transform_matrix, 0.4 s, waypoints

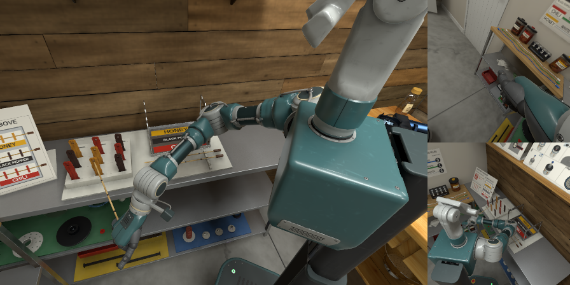R 422 173 63, -12 6 -99, 41 91 0, 0, tips 54 100 78, 23 47 56, 5 45 53, -12 42 47, -29 43 48. Base. Camera 146 370 760, 23 -71 -67, -93 -37 7
matrix: -0.901 0.415 -0.124 0.422 0.411 0.910 0.058 0.173 0.137 0.002 -0.991 0.063; gripper: 0.000; thumb: 0.054 0.100 0.078; index: 0.023 0.047 0.056; middle: 0.005 0.045 0.053; ring: -0.012 0.042 0.047; little: -0.029 0.043 0.048
base: 0.000 0.000 0.000

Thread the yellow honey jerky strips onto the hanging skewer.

matrix: -0.901 0.416 -0.122 0.423 0.412 0.909 0.058 0.171 0.135 0.002 -0.991 0.063; index: 0.023 0.049 0.055; middle: 0.005 0.047 0.053; ring: -0.012 0.043 0.046; little: -0.029 0.044 0.048
